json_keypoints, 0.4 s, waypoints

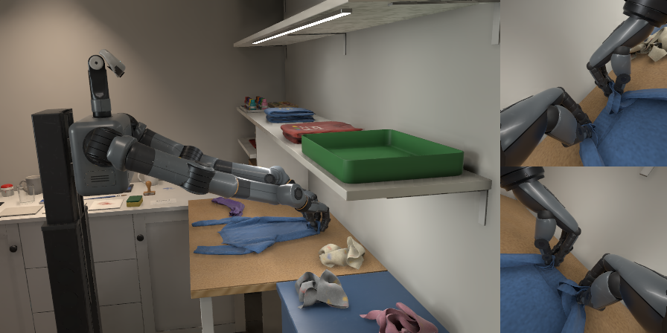R 795 -59 856, 18 19 -97, 90 36 24, 0, tips 15 39 124, 24 50 125, 6 51 126, -13 47 121. L 796 35 858, 17 -18 -97, -89 39 -23, 0, tips 16 -36 124, 24 -51 125, 6 -51 125, -13 -48 121. Base. Camera 320 -1634 1463, 14 97 -22, 99 -15 -4
{"right": {"points": [773.3, -81.4, 971.8, 786.0, -62.6, 853.6, 804.1, -55.4, 858.3], "thumb": [15.2, 38.9, 124.3], "index": [23.7, 49.6, 124.7], "middle": [5.6, 50.6, 126.3], "ring": [-12.6, 47.4, 120.9]}, "left": {"points": [774.9, 57.0, 974.0, 786.8, 39.2, 855.5, 804.6, 31.4, 860.2], "thumb": [16.1, -36.2, 124.2], "index": [23.8, -51.0, 125.1], "middle": [5.6, -51.1, 125.3], "ring": [-12.6, -48.0, 121.4]}, "base": [0.0, 0.0, 0.000]}

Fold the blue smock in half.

{"right": {"points": [774.4, -81.3, 970.6, 787.1, -62.5, 852.3, 805.1, -55.4, 857.1], "thumb": [20.9, 73.1, 108.4], "index": [21.8, 30.9, 116.0], "middle": [5.6, 38.2, 119.7], "ring": [-13.0, 47.3, 120.9]}, "left": {"points": [776.1, 56.7, 973.8, 787.9, 39.1, 855.3, 805.8, 31.3, 859.9], "thumb": [21.4, -70.1, 107.8], "index": [21.8, -29.6, 115.0], "middle": [5.6, -39.9, 119.8], "ring": [-12.2, -48.0, 121.4]}, "base": [0.1, 0.0, 0.000]}
